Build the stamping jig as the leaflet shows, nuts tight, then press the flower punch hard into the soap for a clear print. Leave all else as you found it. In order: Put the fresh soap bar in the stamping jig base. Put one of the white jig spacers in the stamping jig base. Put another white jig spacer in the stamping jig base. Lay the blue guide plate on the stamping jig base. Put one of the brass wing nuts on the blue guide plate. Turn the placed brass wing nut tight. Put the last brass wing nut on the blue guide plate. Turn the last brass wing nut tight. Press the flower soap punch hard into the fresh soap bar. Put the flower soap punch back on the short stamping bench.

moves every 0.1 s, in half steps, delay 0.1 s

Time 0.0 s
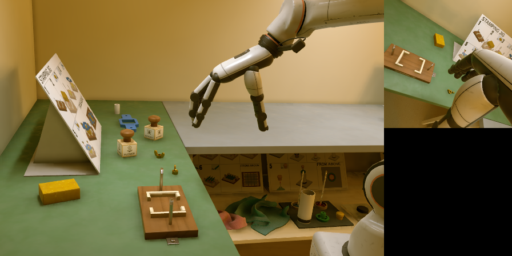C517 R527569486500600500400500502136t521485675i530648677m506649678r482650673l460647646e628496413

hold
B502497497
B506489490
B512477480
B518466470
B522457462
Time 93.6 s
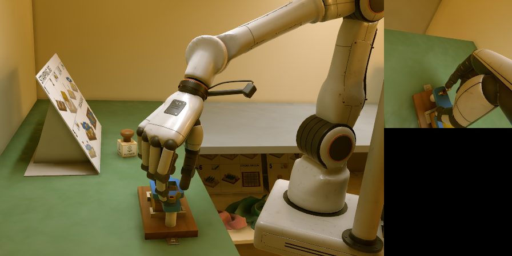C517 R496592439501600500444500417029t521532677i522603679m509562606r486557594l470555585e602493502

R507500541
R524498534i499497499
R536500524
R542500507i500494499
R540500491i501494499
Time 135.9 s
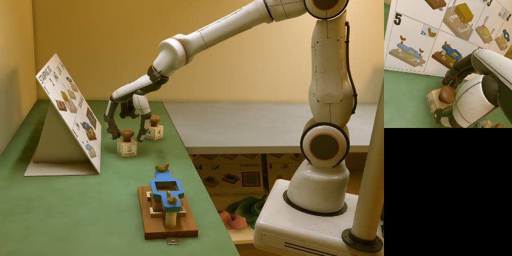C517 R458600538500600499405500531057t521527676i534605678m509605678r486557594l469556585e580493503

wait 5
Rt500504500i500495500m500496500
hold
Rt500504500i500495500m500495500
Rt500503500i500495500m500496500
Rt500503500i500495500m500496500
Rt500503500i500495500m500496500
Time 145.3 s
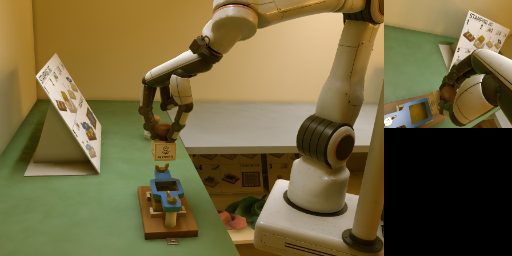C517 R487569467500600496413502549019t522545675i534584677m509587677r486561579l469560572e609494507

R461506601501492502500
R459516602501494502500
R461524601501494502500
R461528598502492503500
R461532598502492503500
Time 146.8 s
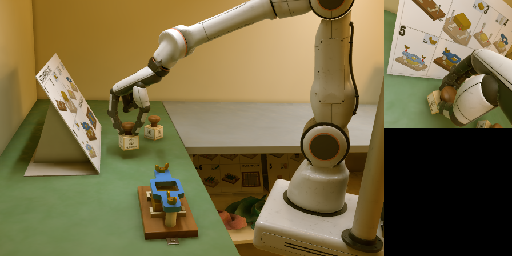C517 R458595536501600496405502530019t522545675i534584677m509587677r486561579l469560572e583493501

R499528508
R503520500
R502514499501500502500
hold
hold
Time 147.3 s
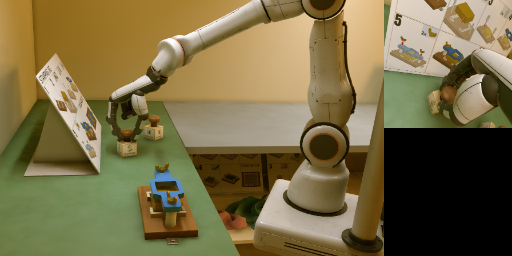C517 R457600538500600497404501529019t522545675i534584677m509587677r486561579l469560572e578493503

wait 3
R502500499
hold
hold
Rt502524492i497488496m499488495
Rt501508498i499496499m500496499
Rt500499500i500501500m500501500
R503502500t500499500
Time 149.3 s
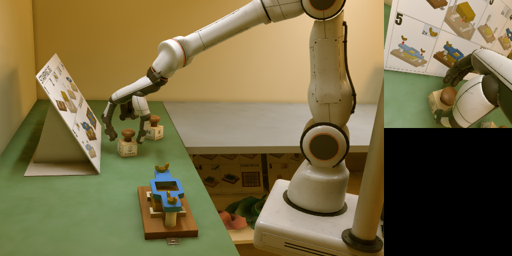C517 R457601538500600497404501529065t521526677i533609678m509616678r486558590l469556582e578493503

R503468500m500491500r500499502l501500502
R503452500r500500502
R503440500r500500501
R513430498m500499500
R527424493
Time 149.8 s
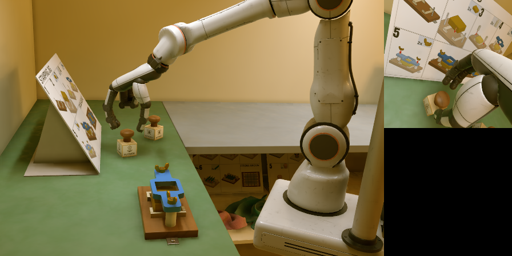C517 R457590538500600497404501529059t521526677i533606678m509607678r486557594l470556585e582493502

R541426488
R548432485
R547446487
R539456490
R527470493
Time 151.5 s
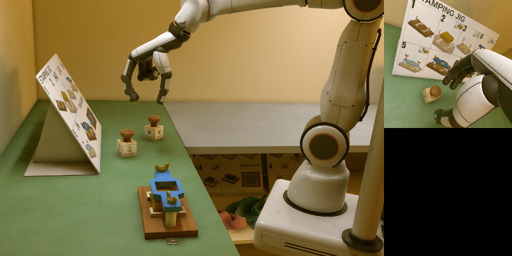C517 R471568534500600497404501529059t521527677i533606678m509607678r486557594l470556585e601493495

done
